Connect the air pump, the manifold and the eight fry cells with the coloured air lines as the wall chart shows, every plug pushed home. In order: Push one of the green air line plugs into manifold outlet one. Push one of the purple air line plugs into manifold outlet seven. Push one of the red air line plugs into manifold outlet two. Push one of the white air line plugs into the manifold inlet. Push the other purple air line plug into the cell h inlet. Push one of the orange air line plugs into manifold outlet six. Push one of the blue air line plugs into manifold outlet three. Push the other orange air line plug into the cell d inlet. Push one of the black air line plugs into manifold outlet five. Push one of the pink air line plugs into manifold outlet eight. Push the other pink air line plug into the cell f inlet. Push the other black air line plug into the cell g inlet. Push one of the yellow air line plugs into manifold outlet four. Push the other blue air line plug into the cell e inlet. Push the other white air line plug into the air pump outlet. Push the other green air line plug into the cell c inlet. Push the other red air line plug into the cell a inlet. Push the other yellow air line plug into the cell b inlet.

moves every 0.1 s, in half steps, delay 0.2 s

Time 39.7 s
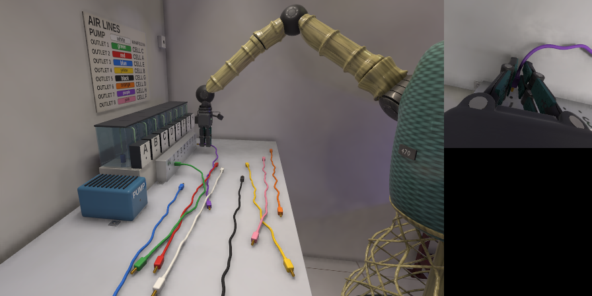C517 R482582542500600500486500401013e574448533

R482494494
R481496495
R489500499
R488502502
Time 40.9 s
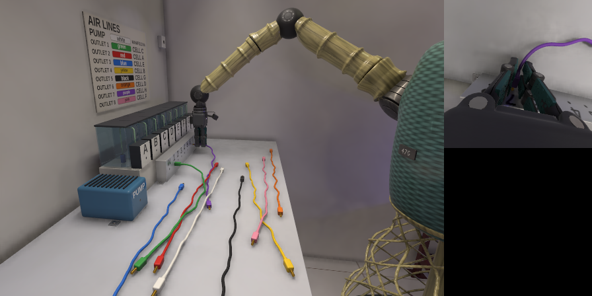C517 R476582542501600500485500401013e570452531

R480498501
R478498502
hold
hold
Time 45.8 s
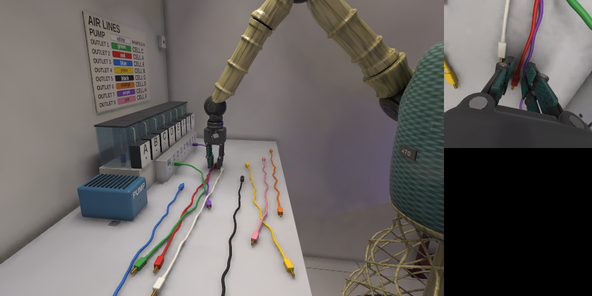C517 R495589490500600500403500523025e561433470

hold
R500500500
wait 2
R500476500
R500452500500498500500
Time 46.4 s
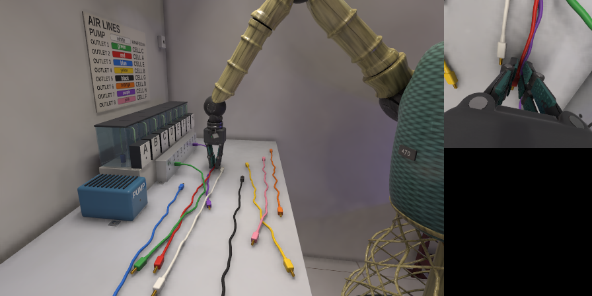C517 R495589490500600500403500523013e561433470

R499450498500486500500
R496462498500474500500
R490474498500464500500
R489476496500456500500
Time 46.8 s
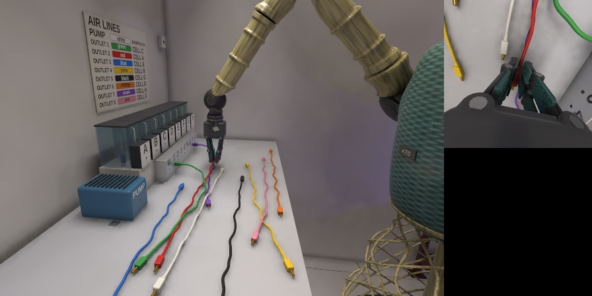C517 R495583490500600500402500521013e565429470

R486478496500452500500
R482480494500446500500
R479484494500442500500
R478486495500442500500
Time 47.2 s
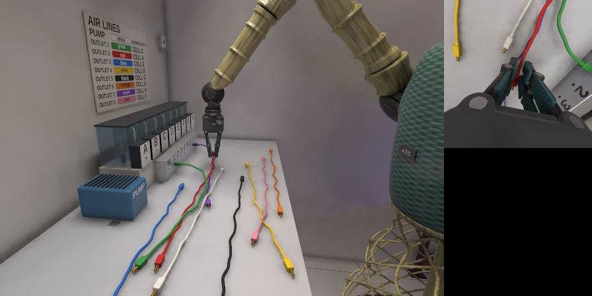C517 R493577489500600500400500491013e568426475

R476488494500438500500e501508548
R475492492500438500500e498512548
R475496492500440500500e496514545
R475496492500440500500
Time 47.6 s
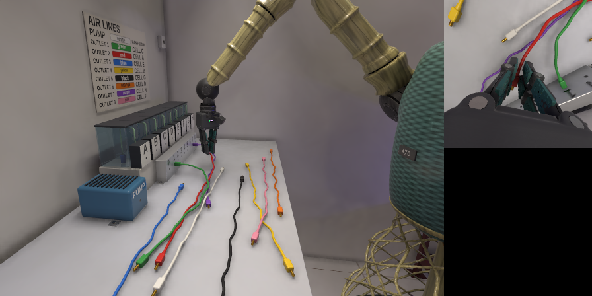C517 R488573488500600500418500443013e569427484

R474498493500444500500
R474500493500448500500
R475502495498452501500
R476506494500458500500
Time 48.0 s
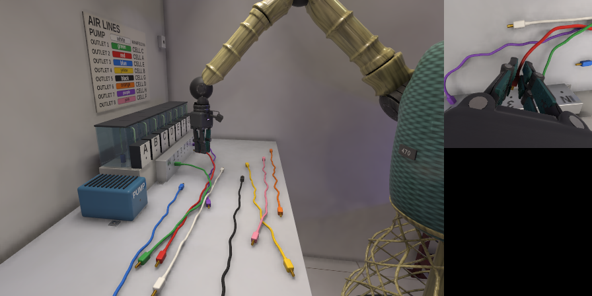C517 R482572486500600500447500415013e568431493

R475516495501468502500
R472524497501478502500
R477532498
R484532500498498501500
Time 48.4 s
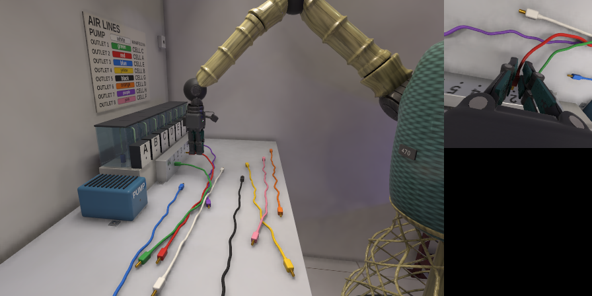C517 R476574485500600500481500402013e565436498

R493522501
hold
hold
hold
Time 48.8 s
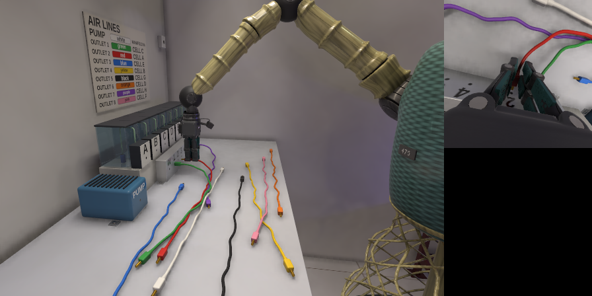C517 R472580485500600500486500401013e560442499

hold
hold
hold
hold
R499500498502498499500
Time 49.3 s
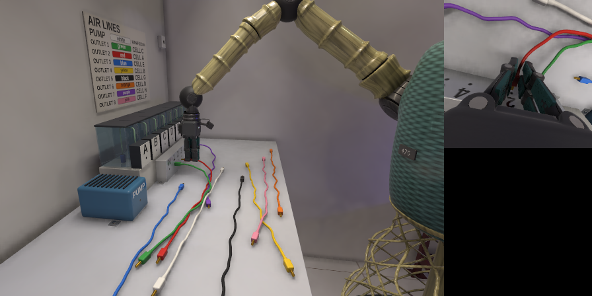C517 R472580485499600500485500401013e560441499

hold
R500500500500500500500
hold
R502498499
hold
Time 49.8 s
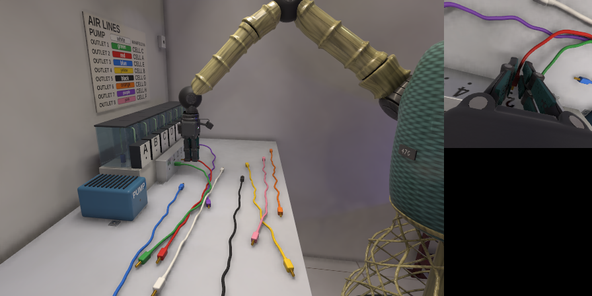C517 R472581485500600500486500401013e560442499

hold
hold
hold
hold
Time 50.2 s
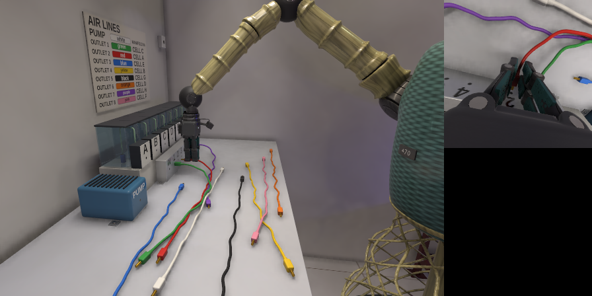C517 R472580485500600500486500401013e560442499

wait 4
R493500501
R486500499
R483502498
R484504500
R488502502
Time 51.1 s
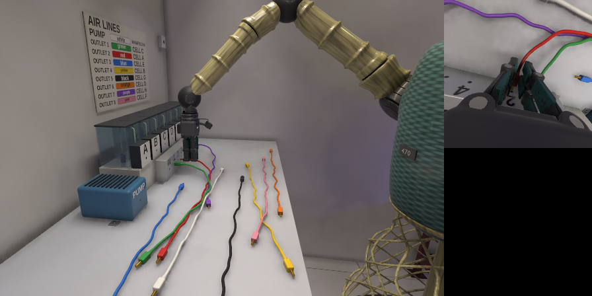C517 R471581485500600500486500401013e559443499

R491500502
hold
hold
hold
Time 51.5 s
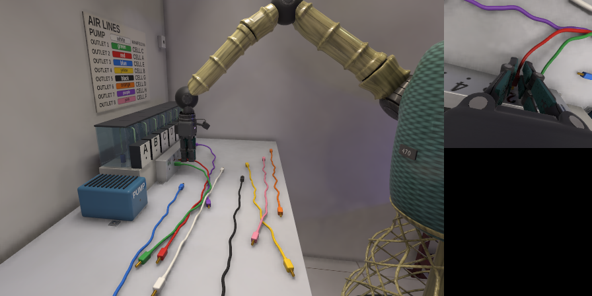C517 R468581485500600500486500401013e558444499

R490500501e497508505
R484500503
R480502504
R477502504
R478502502
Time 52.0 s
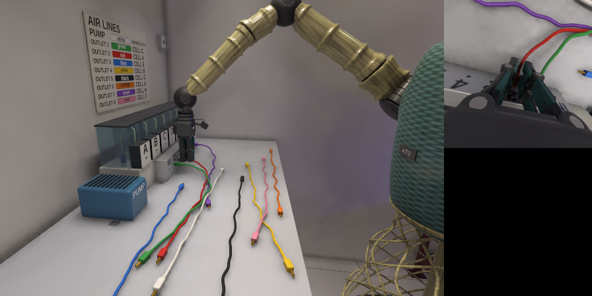C517 R467581485500600500486500401013e557445499

hold
hold
R493502501
R498502501500500503515
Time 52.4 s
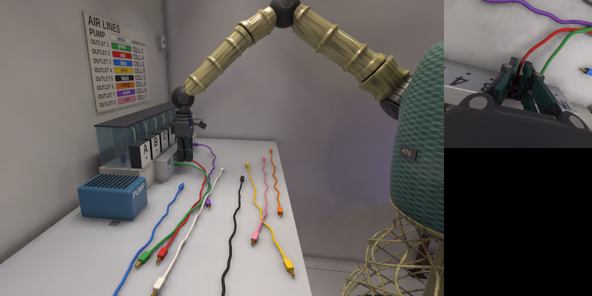C517 R466581486501600500486500401013e556447499

hold
R500500500
hold
R504494499
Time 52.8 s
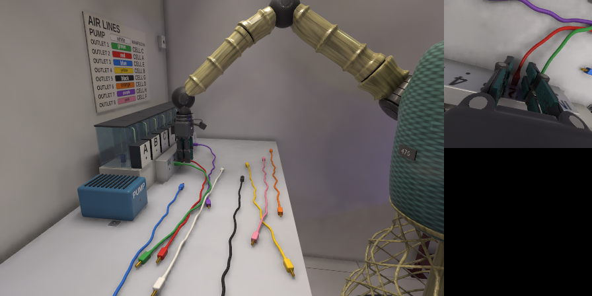C517 R465581486500600500486500401028e556446499

R513476497
R526456494500502500500
R539450491500510500500
R544456490500518500500
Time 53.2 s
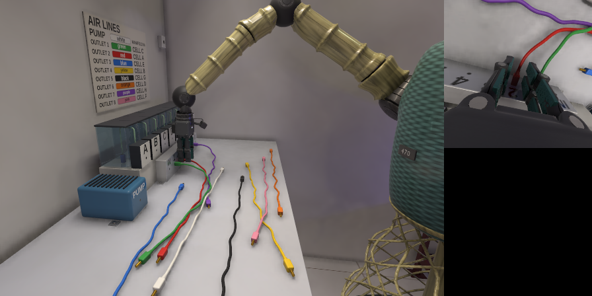C517 R466580486500600500486500401028e558444499

R542474491502530499500
R539490491502542499532
R537500488500550500500
R537502488499556498500e511476463
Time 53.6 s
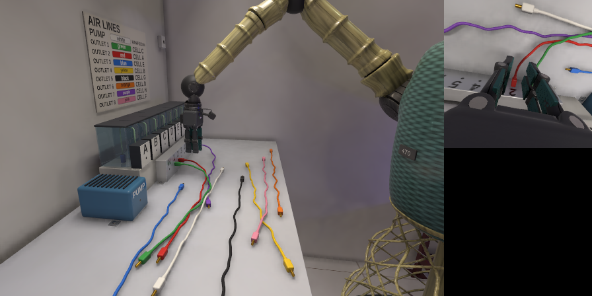C517 R474571484499600500476500403028e566434496

R538504489499560498500e510478458
R535506489500564500500e509478448
R538508489500566500500
R538506489500566500500
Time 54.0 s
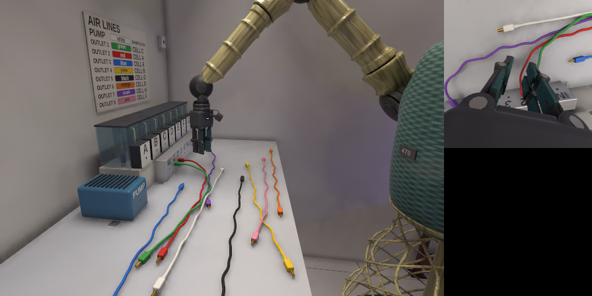C517 R482570482500600500440500420028e569428487

R536506491500564500500
R535508489499560498500
R535508489499556498500
R538508489502552499500
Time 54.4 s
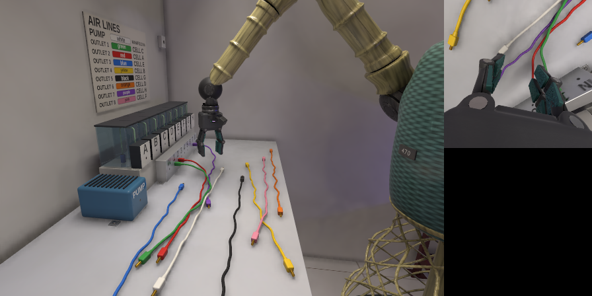C517 R492572480499600500406499465060e571424474

R538506489502544499500
R532504489500536500500
R522504495500522500500
R507502499
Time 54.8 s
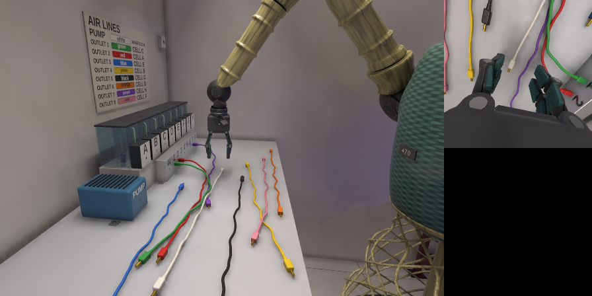C517 R499574478500600500400500501060e572422463

hold
hold
R499522496500500500467
R498546494
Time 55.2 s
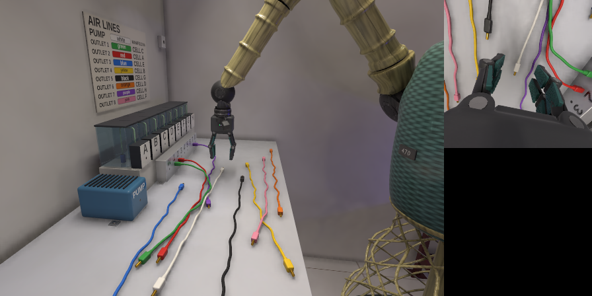C517 R502575477500600500401500514060e573421460

R496560495
R499560498
R502546499
R502532499e482518515
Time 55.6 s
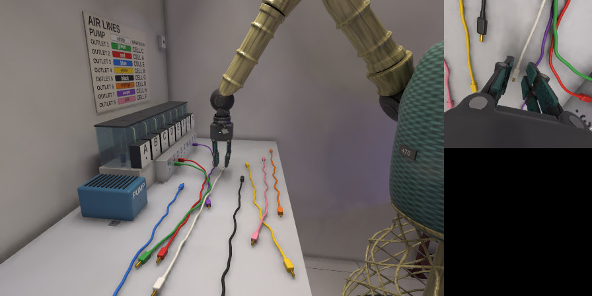C517 R502583476500600500401500514027e567426461

R502516499e492510512
Re498504504
hold
R499504498500500500473
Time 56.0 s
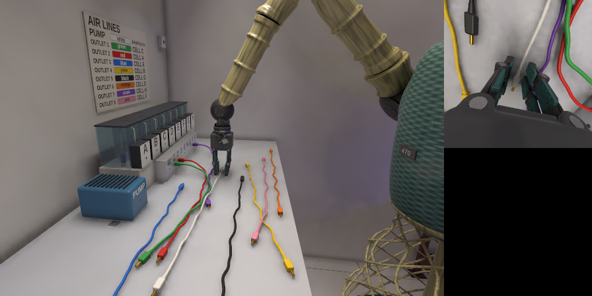C517 R502590476500600500401500514027e563430463

hold
hold
hold
hold
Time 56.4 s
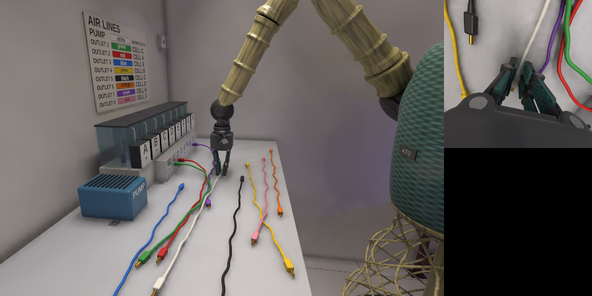C517 R502591476500600500401500514014e563430463

hold
R500478500
R496454498500498500500
R476434496
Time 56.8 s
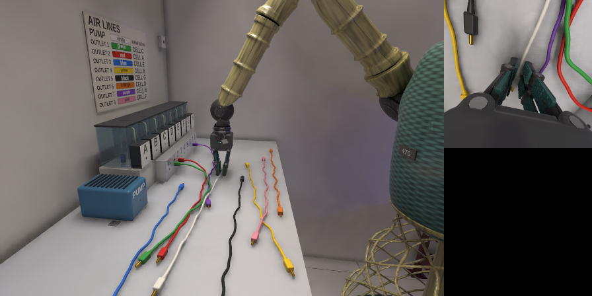C517 R502591476500600500401500514013e563430463

R449432495500498500500
R422450494500496500500
R411474493
R417488494500498500500
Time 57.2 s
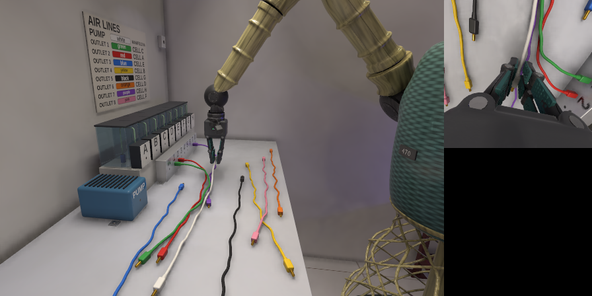C517 R494577475500600500401500513013e568425461

R430492494500496500500
R454496492501484502500
R471498490500470503500
R481500487498458501500
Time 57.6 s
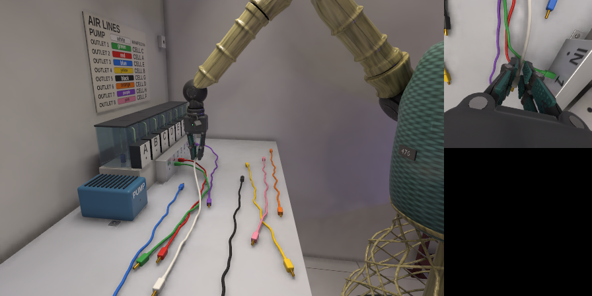C517 R479574474501600500401501510013e562432459

R483500486500450500500
R486500483500446500500
R489500481500442500500e496506539
R492502478498438501500
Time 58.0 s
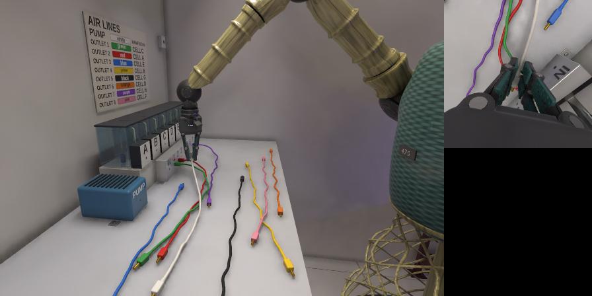C517 R473574471500600500402500480013e560434464

R495504478498436501500
R495504478500436500500
R495504478500436500500
R496510480500440500500
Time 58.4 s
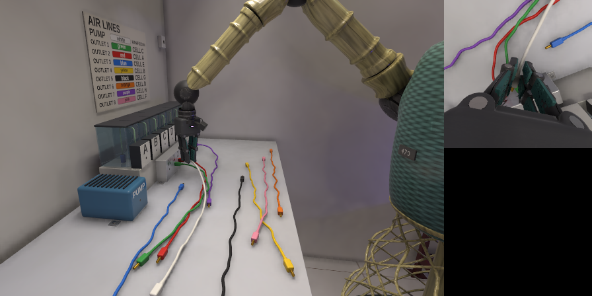C517 R471575466500600500426500433013e559435472

R496514483500444500500
R494516484500448500500
R495518488500454500500
R495522491500468500500
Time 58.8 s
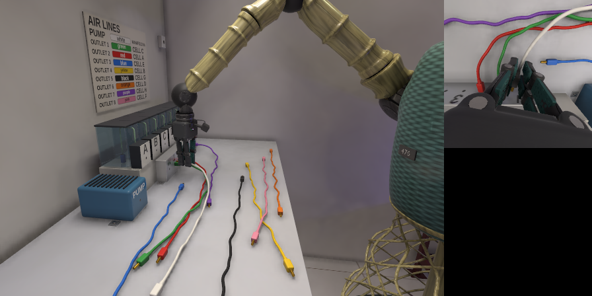C517 R470577462500600500463500407013e557438478

R494522492498480501500
R496514495498488501500
R499504498500496500500e496506508
Re498502504
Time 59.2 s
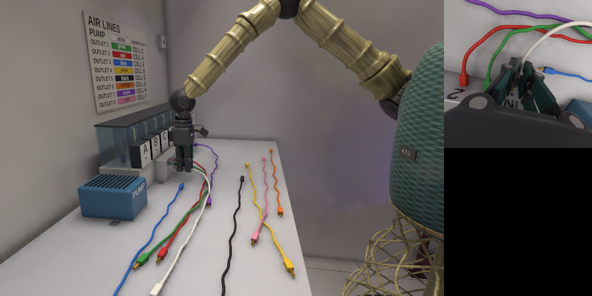C517 R469581460500600500484500401013e555442481

hold
hold
R494498499
R486498499
R483502498
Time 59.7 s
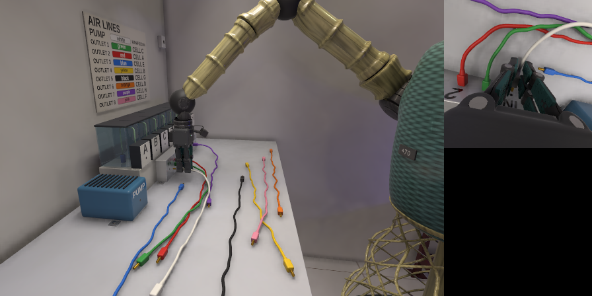C517 R468582460500600500486500401013e554443482

R484506500
R488502502
R494500502
R496500501
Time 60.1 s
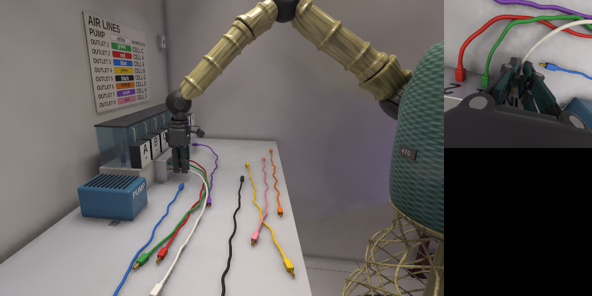C517 R465582460500600500486500401013e553445482

hold
hold
R491500502
R486500502
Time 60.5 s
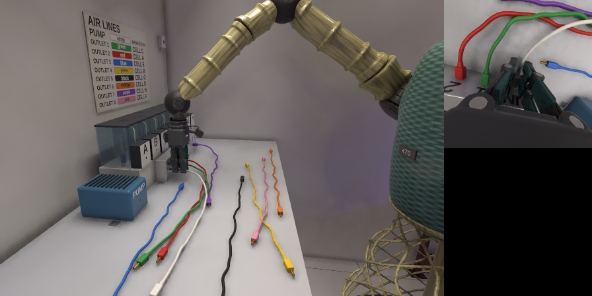C517 R464582460500600500486500401013e552446482

R478500502501500502500
R478500502
R480500504
hold
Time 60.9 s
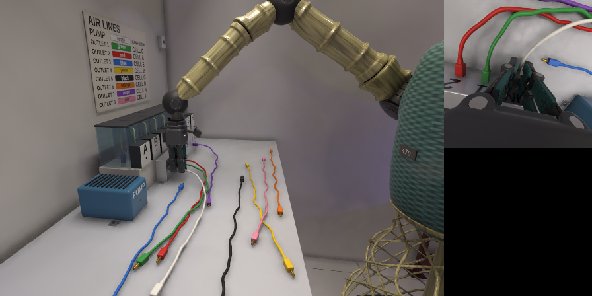C517 R462582460501600500485500401013e551447482

hold
R493500501
R498500501500500503515
hold
R500500500
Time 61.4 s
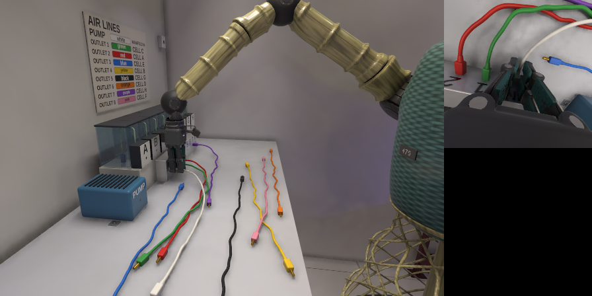C517 R462582461501600500486500401013e551448482

hold
R503494497
R513476497
R526456494500498500500
